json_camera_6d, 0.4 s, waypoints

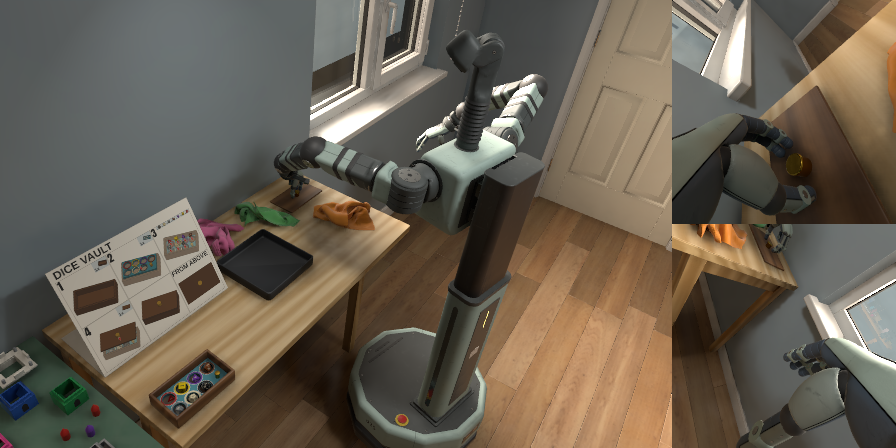R 374 -290 2158, -9 79 61, -99 -12 0, 81, tips 13 -10 103, 18 89 104, 3 90 105, -11 90 102. L -148 -121 2019, -8 78 62, -29 58 -76, 44, tips 12 -11 104, 20 -68 105, 5 -68 105, -8 -33 55. Base. Camera 1194, 8 -78 -62
{"right": {"position": [0.374, -0.290, 2.158], "rotation": [-0.078, 0.603, -0.794, -0.992, -0.122, 0.004], "gripper": 0.081, "thumb": [0.013, -0.010, 0.103], "index": [0.018, 0.089, 0.104], "middle": [0.003, 0.090, 0.105], "ring": [-0.011, 0.090, 0.102]}, "left": {"position": [-0.148, -0.121, 2.019], "rotation": [0.952, 0.246, -0.182, -0.295, 0.575, -0.763], "gripper": 0.044, "thumb": [0.012, -0.011, 0.104], "index": [0.020, -0.068, 0.105], "middle": [0.005, -0.068, 0.105], "ring": [-0.008, -0.033, 0.055]}, "base": [0.000, 0.000, 0.000]}

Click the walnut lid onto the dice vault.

{"right": {"position": [0.374, -0.289, 2.157], "rotation": [-0.078, 0.603, -0.794, -0.992, -0.122, 0.004], "gripper": 0.081, "thumb": [0.013, -0.010, 0.103], "index": [0.018, 0.089, 0.104], "middle": [0.003, 0.090, 0.105], "ring": [-0.011, 0.090, 0.102]}, "left": {"position": [-0.148, -0.116, 2.023], "rotation": [0.952, 0.244, -0.183, -0.294, 0.570, -0.767], "gripper": 0.044, "thumb": [0.012, -0.011, 0.104], "index": [0.020, -0.068, 0.105], "middle": [0.005, -0.068, 0.105], "ring": [-0.008, -0.033, 0.055]}, "base": [0.000, 0.000, 0.000]}
